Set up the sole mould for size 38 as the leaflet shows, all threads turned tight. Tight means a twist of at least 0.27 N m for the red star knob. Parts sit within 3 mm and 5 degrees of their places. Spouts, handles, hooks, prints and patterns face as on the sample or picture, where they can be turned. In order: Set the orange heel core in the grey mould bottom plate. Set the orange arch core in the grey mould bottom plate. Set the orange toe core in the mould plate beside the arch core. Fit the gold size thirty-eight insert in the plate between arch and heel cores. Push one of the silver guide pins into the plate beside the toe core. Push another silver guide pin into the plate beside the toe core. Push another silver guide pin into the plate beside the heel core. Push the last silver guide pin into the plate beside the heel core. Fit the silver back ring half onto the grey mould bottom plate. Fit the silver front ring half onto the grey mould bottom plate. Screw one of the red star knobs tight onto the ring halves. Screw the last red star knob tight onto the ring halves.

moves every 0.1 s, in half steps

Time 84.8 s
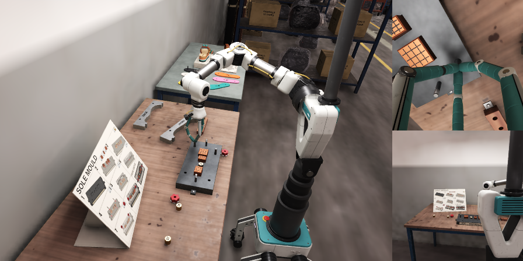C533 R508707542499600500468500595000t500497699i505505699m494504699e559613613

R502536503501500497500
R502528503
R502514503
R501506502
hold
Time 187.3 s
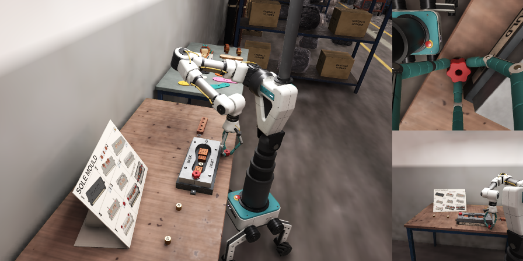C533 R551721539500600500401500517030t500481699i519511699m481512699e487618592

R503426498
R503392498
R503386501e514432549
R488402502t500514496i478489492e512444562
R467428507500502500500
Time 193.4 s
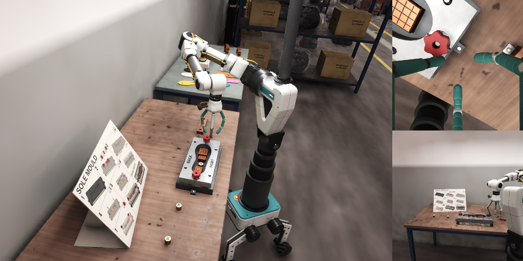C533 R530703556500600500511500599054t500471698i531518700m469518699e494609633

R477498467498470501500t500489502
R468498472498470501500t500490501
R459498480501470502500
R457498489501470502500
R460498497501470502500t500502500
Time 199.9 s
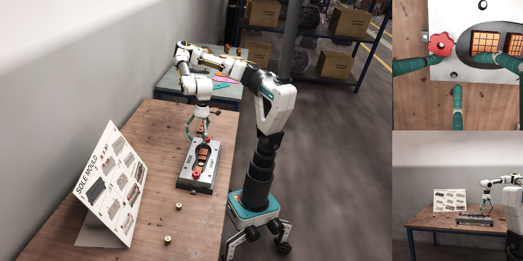C533 R514704541500600500440499420058t500465699i531518700m469518699e489618625

R548498500500470500500
R549498489502472499500
R545500482502472499500t500501500
R537500477500472500500t500504500
R531500473500470500500t500505500
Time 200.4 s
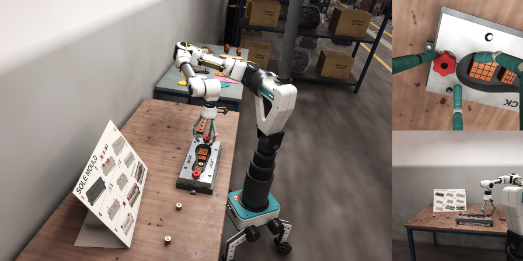C533 R523704540500600500459500409065t500456700i531518700m469518699e488618619

R524498468500470500500t500507499e495498466
R517498465500470500500t500508499e497494465
R511492471500476500500t500509499e498496476
R507482484t500510499e501496493
R503472501t500510499e503492514
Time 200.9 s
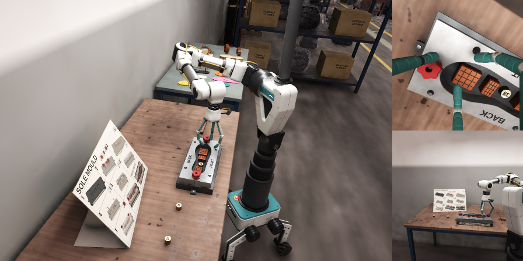C533 R527703534500600500477500403061t500462700i531518700m469518699e487617612

R497464515t500507499e507486533
R490468535e510490559
R484484562t500499500e515502583
R487496567t500496501
R492502548t500496501
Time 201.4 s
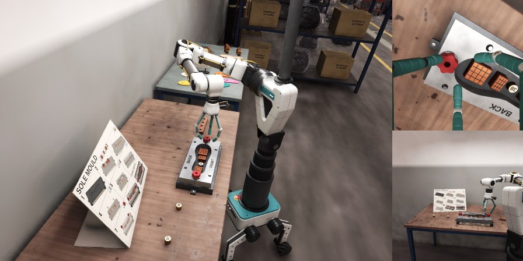C533 R525699541500600500478500403057t500467699i531518700m469518699e489616623

Rt500497500
hold
hold
hold
R503506498500498500500t500502500i497499500m502499500
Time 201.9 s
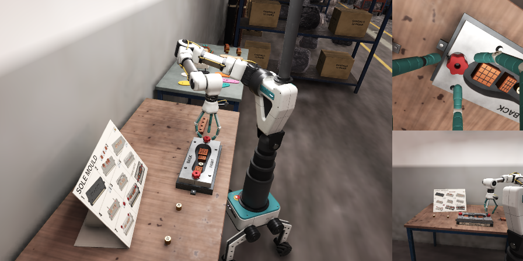C533 R524699545500600500478500403059t500464699i531518700m469518699e490616626

R502516499t500505500i495498500m504498500
R502524499i495497500
R502526499t500505500i496497500m504498500
R503520498t500505500i496497500m504498500
R503514498t500505500i495497500m503498500
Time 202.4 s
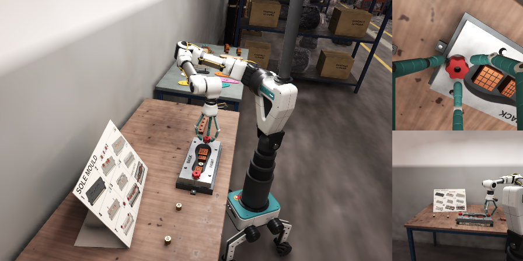C533 R524704545500600500478500402045t500471699i525514700m474515699e489619626

Rt500504500i495498500m503498500
R503502501501506502500t500504500i495498500m503498500
R503498501501542502500t500504500i495497500m503498500
R502498499500584500500t500504500i496497500m503498500e505490504
R502498499498616501500t500504500i500500499m503498500
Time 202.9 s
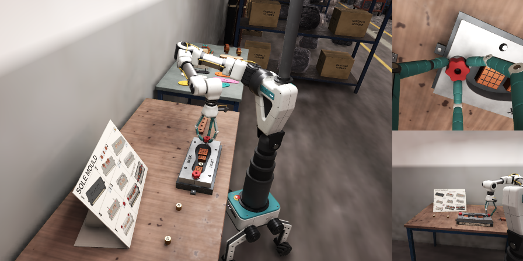C533 R524705545500600500460500409034t500477699i520510700m479513699e489619625

R502498499498628501500t500499500i500501499m504498500
R503498498498632501500t500502500i496499499m501499500e505488504
R503498498500632500500t500511497i485492496m510494497
R503498498500632500500t500520494i474486491m521487492
R502498499500634500500t500516494i476488491e504488507
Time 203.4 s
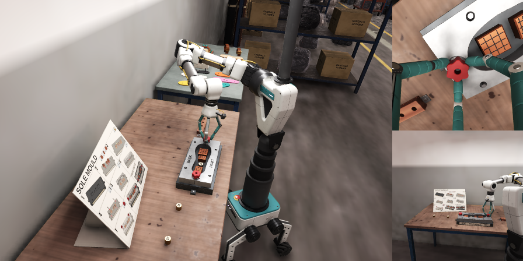C533 R524705545500600500402500479030t500479699i519509699m481512699e490616625

R502498499500634500500t500517494i474488490m523485490
R503498501500634500500t500519493i471487488m526483489e505484509
R503498501498632501500t500522493i468485487m528482488
R503498501498632501500t500521493e507484505
R503498501500634500500i468486487
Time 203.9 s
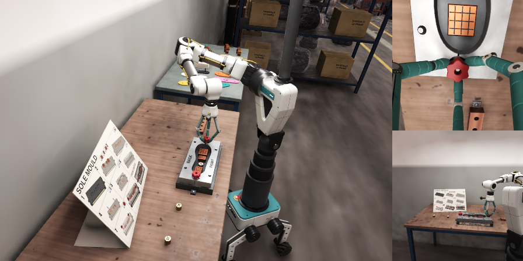C533 R524705545500600500422500562029t500480698i519509699m482512699e490613625

R503498501500634500500
R504498500500634500500e504484507
R504498500500632500500
R504498500500632500500
R504498500500634500500i467487487e505484504
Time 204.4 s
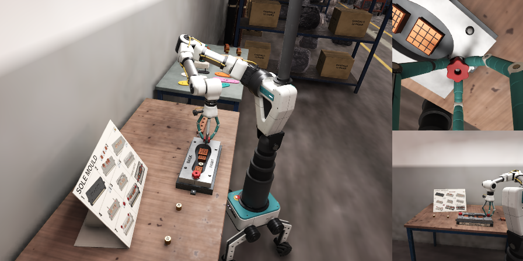C533 R523705545500600500516500599029t500480698i519509699m482512699e491610624

R504498500498634501500
R506496499498634501500e506482503
R506498499498632501500e506482503
R505498497499632498500
R505498497499632498500i467488487m528482488e508480502
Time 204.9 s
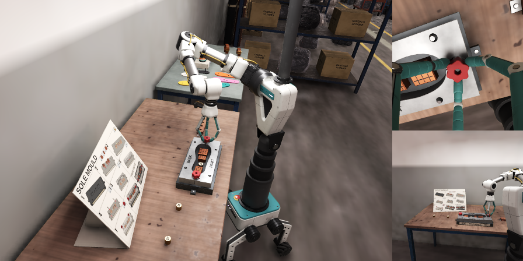C533 R523705546499600500591500542029t500480698i519509699m482512699e492605624

R505498497500634500500
R505496497500634500500
R504498495498634501500e510476501
R504498495498634501500
R504496495498626501500
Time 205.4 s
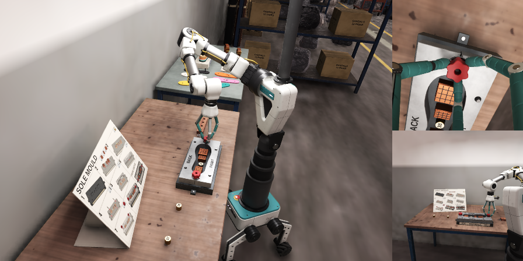C533 R524705546500600500586500448029t500480698i518509699m481512699e494600622

R503496496500590500500
R503498496500548500500
hold
hold
Ri467488486m528483488
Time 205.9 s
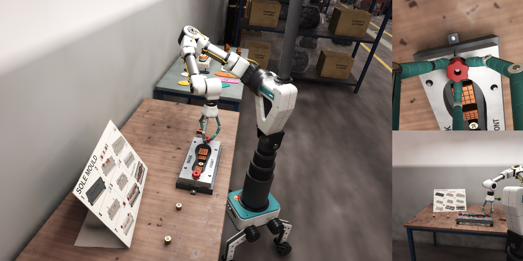C533 R524705546500600500559500419029t500480698i518509699m481511699e495598622

hold
Rt500510497i483494495m514491495
Rt500499500i500500501m501500500
Ri501500500m500501500
Rt500499500i501501500m499501500
Rt500499500i501501500m498501500
Rt500498500i501502500m498501500
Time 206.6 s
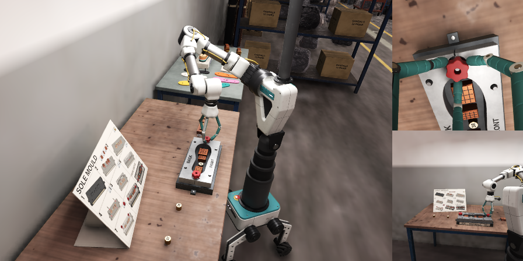C533 R524705546500600500559500419035t500477699i521510700m479513699e495598622

Rt500494500i506505500m496502500
Rt500494500
Rm497501500
Ri500501499
R502498499500476500500
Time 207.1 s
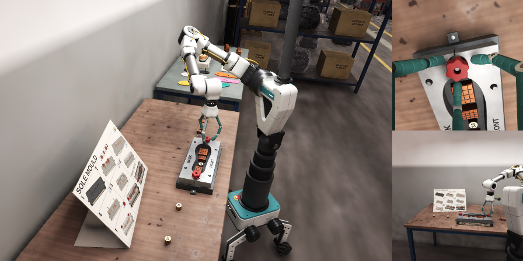C533 R524705545500600500559500420047t500470699i526515699m474515699e495598622

R502498499500436500500e497514511
R502498499500396500500
R502498499500376500500
R503498498501368502500e492522511
R503498498501366502500
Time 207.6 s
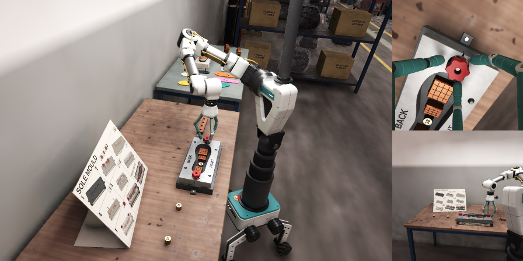C533 R524705545500600500599500484047t500470699i525515699m474515699e493602623

R503498498501364502500
R503498498500366500500e493526513
R502498499500366500500
R502498499500366500500
R503498501501366502500e496522509
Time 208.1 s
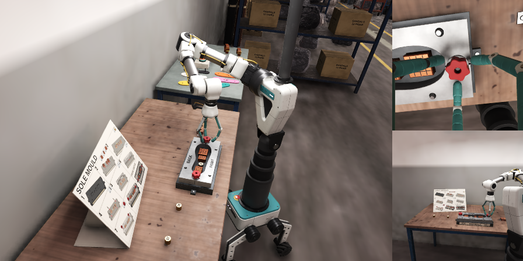C533 R524705545500600500568500573047t500470699i525515699m474515699e492607624

R502498499501366502500
R502498499501364502500
R503498498500364500500e497520511
R503498498500366500500
R503498498500366500500
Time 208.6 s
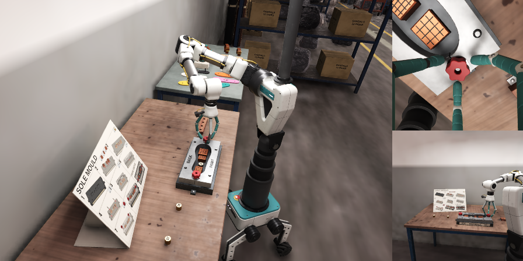C533 R524705545500600500477500597047t500470699i525515699m474515699e491611625

R503498498501366502500e496518509
R502498499501364502500
R502498499501364502500e499512507
R503498501502366499500
R503498501502366499500
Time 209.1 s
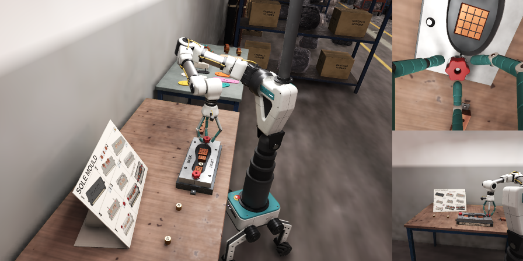C533 R524705545500600500406500535047t500470699i525515699m474515699e490614625

R503500498502366499500e497520506
R503498498500388500500
R502498499500430500500
hold
hold
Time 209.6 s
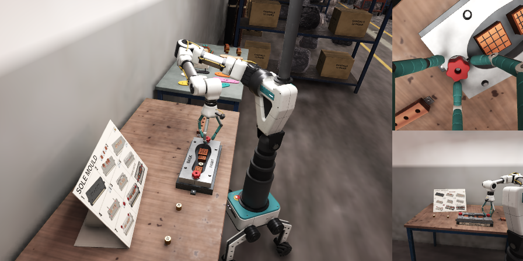C533 R524705545500600500403500476047t500470699i525515699m474515699e490617625

hold
hold
R503498498501482502500t500502500i499499500m502499500
R503498498501462502500t500504500i497498500m504498500
R503496498500448500500
R503496498500448500500t500504501i497498501m504498501e500506509
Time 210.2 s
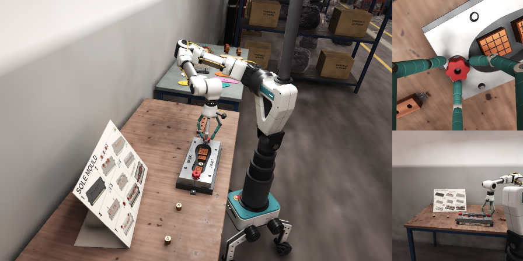C533 R524705545500600500409500459040t500474699i523514699m478513699e489617625

R502496499500464500500t500504501i497498501m504498501
R502498499500488500500t500504500i497498500m504497500
R503498498500536500500t500506500i496497500m506497500
R503498498500582500500t500502499i498499499m503498498e503494505
R503498498500614500500t500510497i487493496m514492495
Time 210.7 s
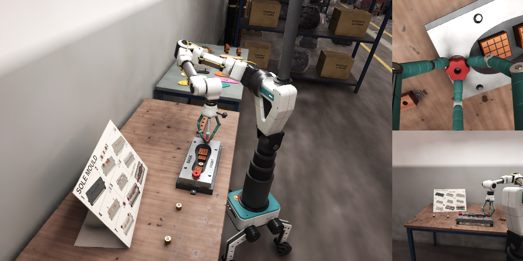C533 R524705545500600500410500456033t500478700i521511700m481512701e489617625

R503498498500626500500t500518494i476487491m524484490e505484509
R503498498498630501500t500524491i469484487m530480486
R502498499498632501500
R503498498500632500500i471484488e505488504
R502498499500632500500m529479487
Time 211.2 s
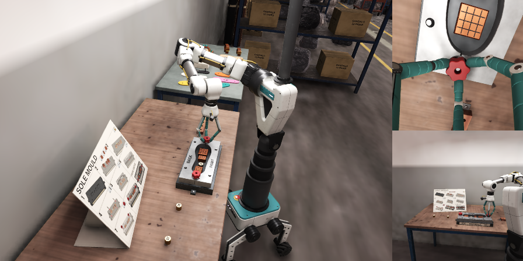C533 R524705545500600500415500553029t500480698i519511699m483512699e490614625

R502498499500632500500m528479487e506482503
R502498499500632500500
R502496499500632500500
R503496498500632500500e505486504
R503498498500632500500
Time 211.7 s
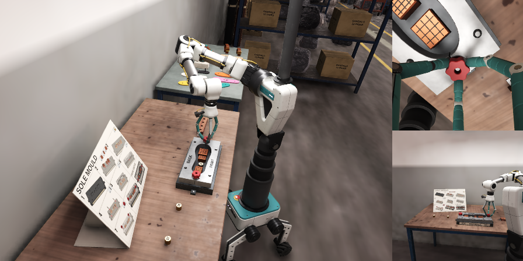C533 R524705545500600500495500600029t500480699i519511699m483512699e491611624

R503498498498632501500e508480502
R502498499498632501500t500522493i469486488m526477487
R502496499500624500500i468489487m524475487
R500496500500590500500i466492488m520472488
R500498500500550500500i464495487m518470488
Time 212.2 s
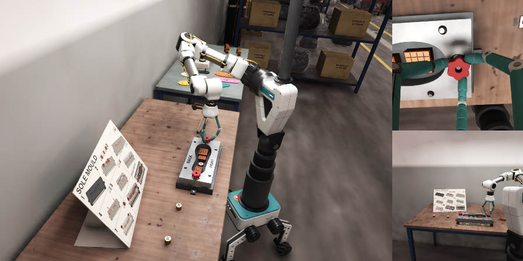C533 R524705545500600500574500567030t500479699i523505699m489517699e492607624

Ri462497487m516467487
Ri462499487m515464487
Rt501522492i461500487m514463487
Rt501523492i461501487m514462487
R501496502t500512497i482496495m509482495
Rt500501500i500499500m500501500
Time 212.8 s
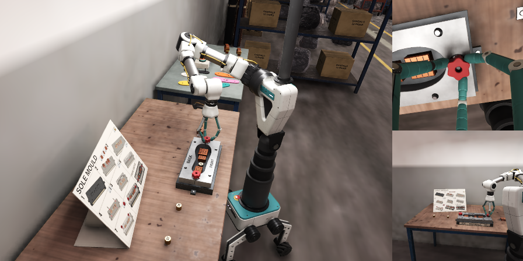C533 R524705545500600500579500562030t500479699i523505699m489517699e492607624

Rt500499500i501500500m499501500
Rt500499500i501501500m498500500
Rt500499500i501502500m498500500
Rt500499500i502502500m498500500
Rt500492500i505507500m488501500
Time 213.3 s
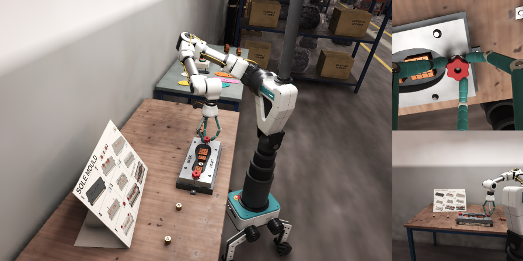C533 R524705545500600500580500561037t500475699i526506699m486520699e492607624

Rt500485500i508510500m483501500
Rt500489500i505509500m486500500
Rt500496500m493499500
Rt500501500i500502500
Rm499499500
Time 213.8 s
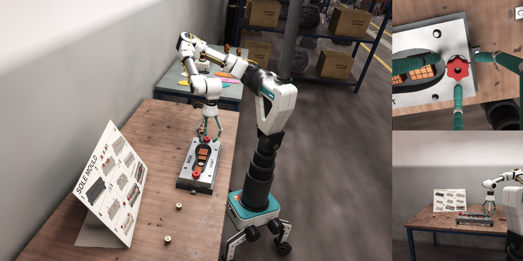C533 R524705545500600500580500560060t500463699i532517699m469519699e492607624

R502482499
R502454499i500501500e513478515
R502420499e522462522
R503392498e527452528
R501378477e525448509
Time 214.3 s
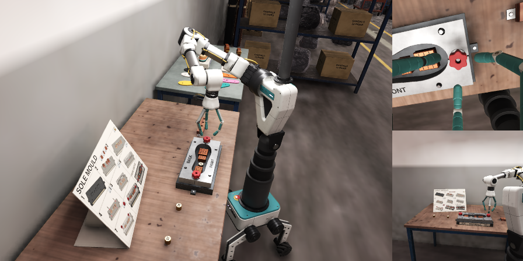C533 R524691545500600500580501560060t500463699i532518699m469518699e495601627

R492372440e519444469
R483376404
R480386383
R486414398
R493450438
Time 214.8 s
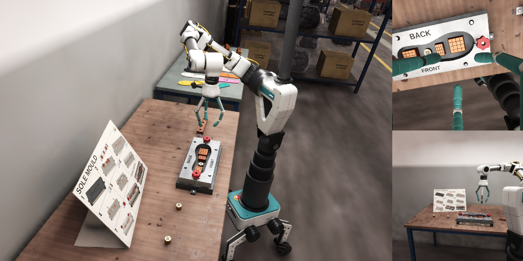C533 R520669526500600500580500561060t500463699i532518699m469518699e498590613

hold
hold
R503498501
hold
R503498498
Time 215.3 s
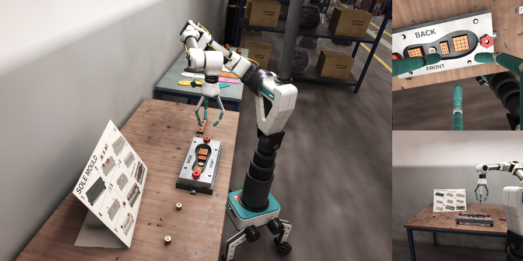C533 R520667525500600500580500560060t500463699i532518699m469518699e498589611

hold
hold
hold
hold
hold
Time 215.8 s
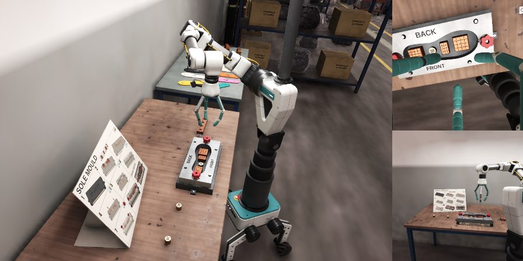C533 R520667525500600500580500560060t500463699i532518699m469518699e498589611

hold
hold
hold
hold
hold
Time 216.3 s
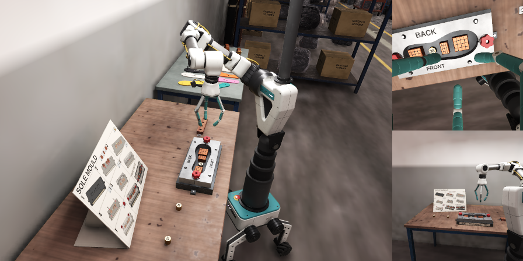C533 R520667525500600500580500560060t500463699i532518699m469518699e498589611

done
